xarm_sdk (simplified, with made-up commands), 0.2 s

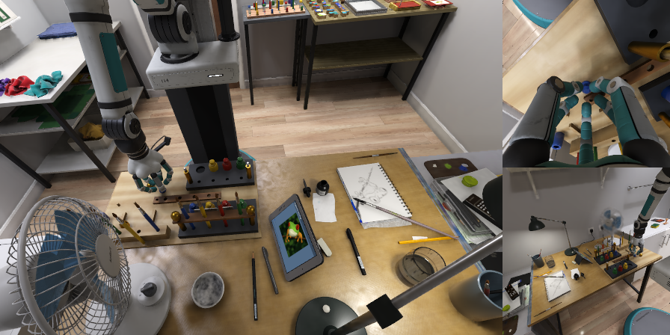R 475 -88 58, -1 0 -100, 100 0 -1, 27, tips 0 -21 146, 21 -7 146, 13 18 146, -12 18 146, -20 -7 146. Base. Camera 964 244 668, -65 -2 -76, 6 100 -7
arm.set_servo_cartesian([475.0, -87.6, 58.4, -179.7, 0.1, 89.7])
arm.set_gripper_position(147)
arm.move_thumb(0.0, -21.4, 146.2)
arm.move_index(21.0, -6.7, 146.3)
arm.move_middle(13.1, 17.5, 146.3)
arm.move_ring(-12.4, 17.8, 146.5)
arm.move_little(-20.4, -7.0, 146.3)
base.move(0.0, 0.0, 0.0)

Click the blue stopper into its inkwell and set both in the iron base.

arm.set_servo_cartesian([473.7, -87.7, 45.6, -180.1, 0.0, 89.3])
arm.move_index(20.7, -6.6, 146.1)
arm.move_middle(13.3, 17.6, 146.3)
arm.move_ring(-12.2, 17.8, 146.5)
arm.move_little(-20.3, -7.0, 146.3)
base.move(-0.1, 0.1, 0.0)
